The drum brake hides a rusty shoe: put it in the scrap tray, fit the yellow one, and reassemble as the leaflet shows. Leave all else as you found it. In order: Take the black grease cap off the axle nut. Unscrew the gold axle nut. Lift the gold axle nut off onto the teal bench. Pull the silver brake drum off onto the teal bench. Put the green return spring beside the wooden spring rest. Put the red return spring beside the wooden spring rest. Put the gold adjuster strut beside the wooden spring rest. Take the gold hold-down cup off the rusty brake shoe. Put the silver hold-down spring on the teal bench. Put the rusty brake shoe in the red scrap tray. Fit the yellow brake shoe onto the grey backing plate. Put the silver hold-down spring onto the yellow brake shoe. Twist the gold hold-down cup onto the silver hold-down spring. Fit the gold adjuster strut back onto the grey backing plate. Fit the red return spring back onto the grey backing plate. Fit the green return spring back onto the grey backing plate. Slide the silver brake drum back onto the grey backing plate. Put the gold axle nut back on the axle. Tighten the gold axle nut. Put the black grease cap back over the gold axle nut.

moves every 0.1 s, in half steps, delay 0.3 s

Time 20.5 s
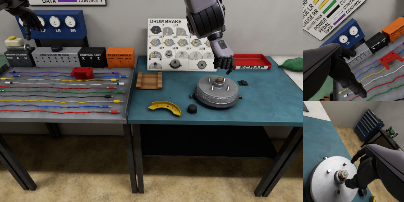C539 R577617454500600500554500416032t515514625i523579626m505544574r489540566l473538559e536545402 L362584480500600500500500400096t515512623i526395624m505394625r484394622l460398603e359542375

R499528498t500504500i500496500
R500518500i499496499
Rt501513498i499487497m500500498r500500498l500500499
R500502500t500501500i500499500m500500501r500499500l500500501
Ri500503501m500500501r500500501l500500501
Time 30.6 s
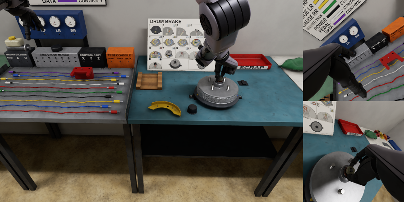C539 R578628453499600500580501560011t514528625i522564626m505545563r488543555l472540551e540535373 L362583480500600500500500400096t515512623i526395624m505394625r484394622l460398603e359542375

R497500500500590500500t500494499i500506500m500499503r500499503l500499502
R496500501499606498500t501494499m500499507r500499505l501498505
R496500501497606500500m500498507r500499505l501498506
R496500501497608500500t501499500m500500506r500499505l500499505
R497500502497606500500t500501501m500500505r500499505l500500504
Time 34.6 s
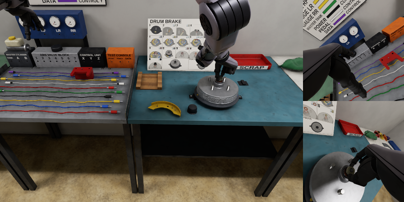C539 R578628453500600500580500560009t514529624i522563625m505544563r488543556l472540551e540535373 L362583480500600500500500400096t515512623i526395624m505394625r484394622l460398603e359542375

R498500501500568500500t500497500i500503500
R499500498498592501500t501495500i501505500m500499503r500499503l500499503
R496500501498602501500t501494500m500500506r500499505l500499504
R497500500498604501500t501497500i500503500m500500506r500499505l500499505
R496500501497606500500m500500506r500499506l500499505
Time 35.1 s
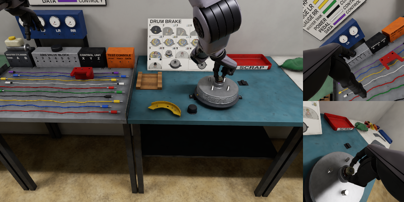C539 R578628453500600500595500532013t514526624i522565625m505544563r488542556l472540551e536539376 L362584480500600500500500400096t515512623i526395624m505394625r484394622l460398603e359542375

R497500502497608500500t500501500i500501500m500500505r500499505l500499504
R497500502497606500500m500500504
R498500501497606500500
R500500503498606501500r500500501l500500501
R498498504498600501500
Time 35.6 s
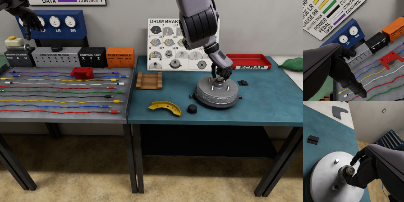C539 R577628453499600501586501449020t515522624i523570625m505544571r489540563l473538557e530547397 L362584480500600500500500400096t515512623i526395624m505394625r484394622l460398603e359542375

R500496503498564501500
R500498500498524501500
hold
hold
hold
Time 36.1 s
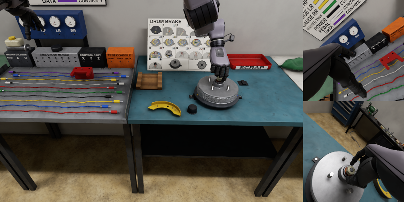C539 R577628454500600501508501400020t515522624i523570625m505544574r489540566l473538559e536544417 L362583480500600500500500400096t515512623i526395624m505394625r484394622l460398603e359542375

hold
R500502500
hold
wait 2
R500500500500496500500t500502500i500497500
R500500500500492500500t500506500i499494500
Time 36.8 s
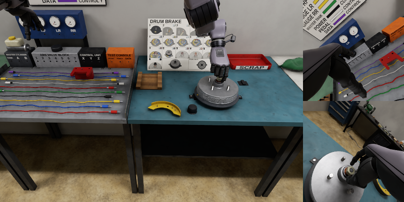C539 R576628454500600500507500400020t515522624i523570625m505544574r489540566l473538559e536544417 L362584480500600500500500400096t515512623i526395624m505394625r484394622l460398603e359542375

R499500498500490500500t500509500i499491500
R499500498500488500500t500509500i500495500
R499500498500478500500t500503500i500499500
R500500500500460500500t500503499i499494498r500500499
R500502497502432499500t501509497i499487496m500500497r500500497l500500498
R503502498502410499500t501515495i498482493
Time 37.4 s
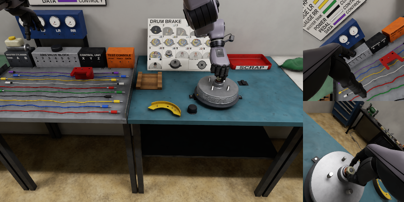C539 R576628454500600500514500401010t515529624i522564626m505544574r489540566l473538559e536544416 L362584480500600500500500400096t515512623i526395624m505394625r484394622l460398603e359542375

R502500499502398499500t502515495i499483494m500500497r500500497l500500497
R502500499502396499500t502516495m500500497r500500497
R502500499502394499500m500500497r500500497l500500498
R503498500502396499500i499483494m500500497r500500497l500500498
R503498500502394499500m500500497r500501497l500500498
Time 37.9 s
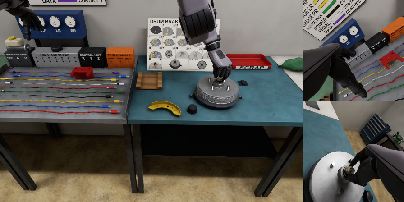C539 R577628453500600500571500429008t514529624i522562625m505544571r489540563l473538557e531547401 L362584480500600500500500400096t515512623i526395624m505394625r484394622l460398603e359542375

R503500500502394499500
R503500500500396500500t504516496m500500497r500501498l500501498
R501498502501404502500
R500498500503438500500
R500500500m500501498r500501499l500501498
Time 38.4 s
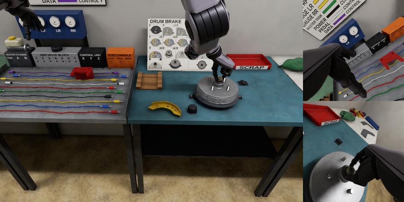C539 R578628453500600500598500519008t514530624i522562625m505544566r488541558l473538554e534541379 L362583480500600500500500400096t515512623i526395624m505394625r484394622l460398603e359542375

R500500500501496502500
hold
hold
R500500500501504502500t503511497i499487496r500501499l500501500
Rt501504499i500495499r500501500
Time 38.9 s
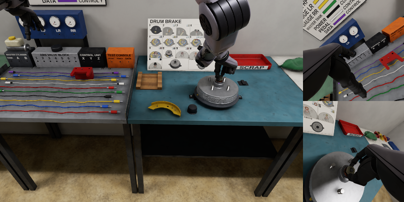C539 R578628453501600500579499562009t514530624i522563626m505545563r488542556l472539551e540535372 L362583480500600500500500400096t515512623i526395624m505394625r484394622l460398603e359542375

R498500501500506500500t500499500i500501500r500499500l500499500
R500500500500512500500r500499501l500499500
R500500500500524500500t500499500i500501500
R500500500500540500500
R497500500500566500500t500497500i500503500
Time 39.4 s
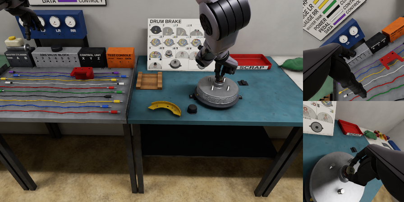C539 R578628453500600500580500560010t514529624i522564626m505545563r488543556l472540551e540535373 L362584480500600500500500400096t515512623i526395624m505394625r484394622l460398603e359542375

R497500500500592500500t501494500i501506500m500499503r500499502l500499502
R496500501498604501500m500498507r500499505l500499504
R497500500498606501500t501497500i500503500m500498508r500498506l500499505
R498500501497606500500m500500506r500499506l500499505
R497500502497606500500m500501505r500500504l500500504
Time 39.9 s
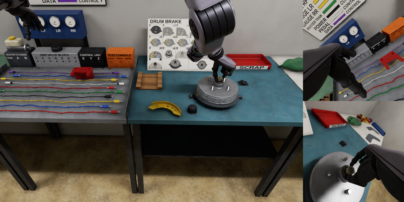C539 R578628453500600501599500514016t514525624i522568626m505545563r488542557l473539551e534541379 L362584480500600500500500400096t515512623i526395624m505394625r484394622l460398603e359542375

R495500504498606501500l500500503
R498500501498608501500m500500502r500500501
R500500503497606500500r500500501
R500498503497600500500
R498498501498562501500
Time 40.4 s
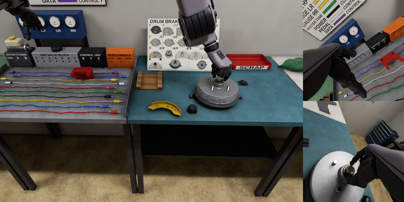C539 R576628453500600501567501426020t515522624i523571626m505544573r489540565l473538559e531547402 L362583480500600500500500400096t515512623i526395624m505394625r484394622l460398603e359542375

R500498500498526501500
R499500498
hold
hold
hold
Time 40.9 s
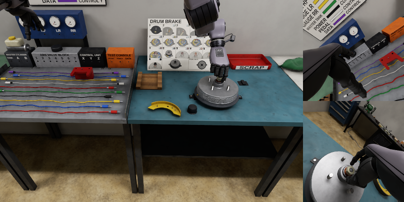C539 R576628454501600500507500400020t515522624i523571626m505543574r489540566l473538559e536544417 L362584480500600500500500400096t515512623i526395624m505394625r484394622l460398603e359542375

R500500500501496502500t500503500i500495500
R502500499501492502500t500507500i499492500
R502500499500490500500t500510500i499494500
R500500500500488500500t500504500i499493499
R500500500500476500500t501500500i500497499
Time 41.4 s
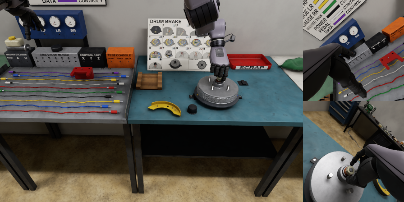C539 R576628454500600500508500400017t515524624i522568626m505543574r489540566l473538559e536544417 L362584480500600500500500400096t515512623i526395624m505394625r484394622l460398603e359542375

R500502497500460500500t500506498i499490497m500500499r500500499l500500499
R500502497500434500500t501514496i499485495m500500497r500500497l500500497
R502500499500410500500t501517495i499484494
R502500499502396499500t502517495i499483494m500500497r500500497l500500498
R502500499502396499500m500500497r500500497l500500498
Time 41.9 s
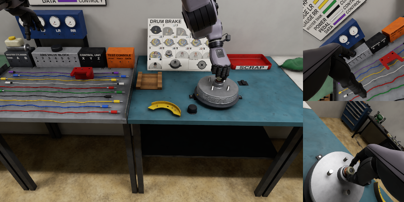C539 R577628453499600500533500405010t515528624i522563625m505543573r489540565l473538559e534545413 L362584480500600500500500400096t515512623i526395624m505394625r484394622l460398603e359542375

R502500499502396499500m500500497l500500498
R502500499502392499500m500500497r500500497l500500498
R502500499503394500500
R503500500503396500500t503516495m500500497r500501497l500501498
R503500500503396500500
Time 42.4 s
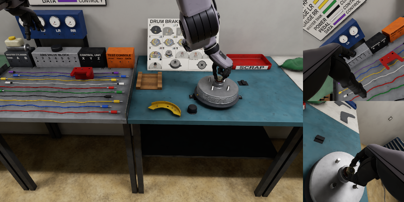C539 R577628453500600500596500471008t514529624i522562625m505544568r489540561l473538555e530546392 L362583480500600500500500400096t515512623i526395624m505394625r484394622l460398603e359542375

R502498499501400502500m500500497r500501498l500501498
R502498499501436502500
R502500499503478500500
Rm500501499r500501499l500501499
hold
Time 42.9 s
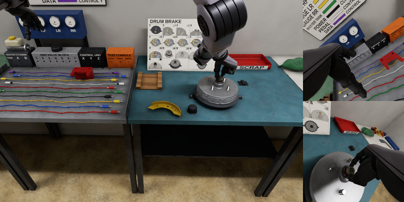C539 R578628453500600499581501559008t514529624i522562626m505544564r488542557l473539552e539536374 L362584480500600500500500400096t515512623i526395624m505394625r484394622l460398603e359542375

Rt503512497i499487496
Rt501504499i500495499
R499500498498504501500t500499500i500501500m500499501r500499501l500499501
R499500498498508501500
R500500500500510500500t500499500
R500500500500522500500t500499500i500500499
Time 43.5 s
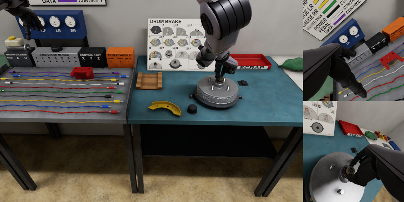C539 R578628453500600501579500561010t514529624i522563626m505545563r488543556l472540551e540535372 L362583480500600500500500400096t515512623i526395624m505394625r484394622l460398603e359542375

R499500498500540500500t500497500i500502500
R497500500500568500500t501494500i501507500m500500503r500499503l500499502
R497500500500592500500t501495500m500500506r500499505l500499505
R497500502498602501500m500500506r500499506
R498500501497604500500i500501500m500500506r500499505l500500504
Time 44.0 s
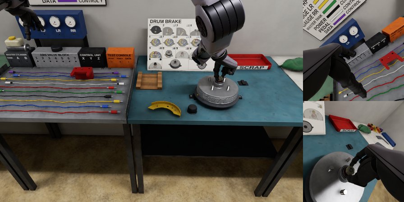C539 R578628453499600500592500540014t514526624i522566626m505544564r488542557l473539552e538537374 L362584480500600500500500400096t515512623i526395624m505394625r484394622l460398603e359542375

R497500502497604500500m500500504r500500504l500500503
R497500502497606500500i500499500m500500503
R497500502498608501500
R497498502498610501500m500500501r500500501
R500498503497608502500
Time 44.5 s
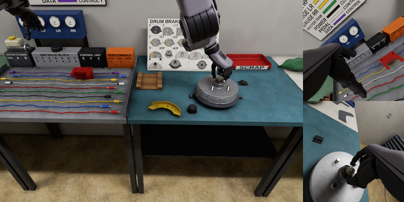C539 R577628453499600501587501450020t515522624i523571626m505543573r489540565l473538558e531546392 L362583480500600500500500400096t515512623i526395624m505394625r484394622l460398603e359542375

R500498503497598502500
R500498503497562500500
R500500500497524500500
hold
hold
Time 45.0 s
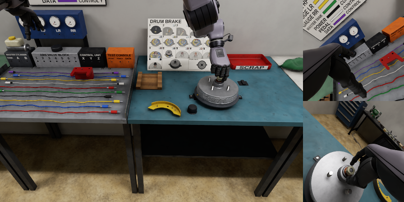C539 R577628454500600501512501401020t515522624i523570626m505543574r489540566l473538559e535545414 L362583480500600500500500400096t515512623i526395624m505394625r484394622l460398603e359542375

R501498502501498502500t500501501i500498500
R501498502503494500500t500504501i499494500
R503498500502492499500t500508500
R502500499500488500500t500506500i499494500
R500500500500476500500t500506500i499494500
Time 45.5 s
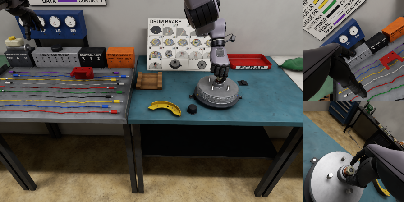C539 R576628454499600500508500400019t515522624i522569626m505543574r489540566l473538559e536544417 L362584480500600500500500400096t515512623i526395624m505394625r484394622l460398603e359542375

R499500498500462500500t501502499i500497499
R500502497500434500500t501508497i499491496m500500498r500500498l500500499
R502502499502408499500t501515495i499485494m500500497r500500497l500500497
R503500498502396499500t501517495i499483494m500500497r500500497
R503498498502396499500m500500497r500500497l500500498
